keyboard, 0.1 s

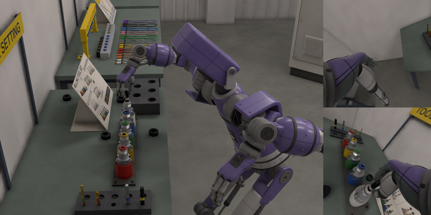R -190 1016 1891, -2 100 -2, -69 -3 -72, 26, tips 15 27 124, 24 67 125, 6 67 125, -10 40 66. L 193 895 1017, 0 100 0, 83 0 55, 96, tips 15 12 123, 21 -106 124, 4 -106 125, -13 -107 122. Base. Camera 1217, -1 50 86, 100 1 0

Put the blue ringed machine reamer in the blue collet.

R> r18 s3
